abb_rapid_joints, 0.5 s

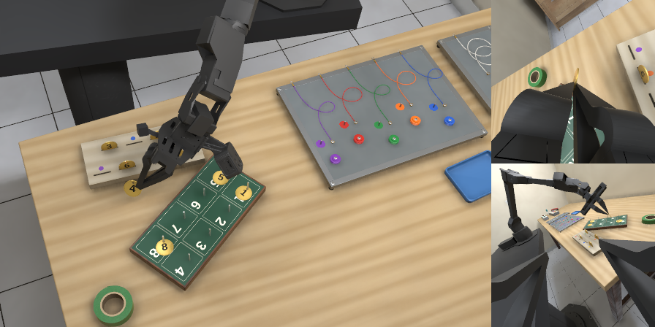R joints 27 0 148 123 59 33, 311 -180 187, 28 94 -19, 95 -30 -10, 66. L joints 31 39 76 44 34 62, 551 79 101, 29 -63 -72, -78 28 -56, 1. Camera 1064 86 960, -51 16 -84, 23 97 5
T_ROB_R: MoveAbsJ [26.7,-0.4,148.1,122.8,58.5,33.1], vmax, fine, tool0;
T_ROB_R: g_MoveTo 66.0;
T_ROB_L: MoveAbsJ [31.3,38.9,76.5,43.8,34.2,61.9], vmax, fine, tool0;
T_ROB_L: g_MoveTo 0.9;

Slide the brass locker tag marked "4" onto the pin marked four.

T_ROB_L: MoveAbsJ [24.9,42.9,75.0,65.0,35.1,22.4], vmax, fine, tool0;
T_ROB_L: g_MoveTo 0.0;
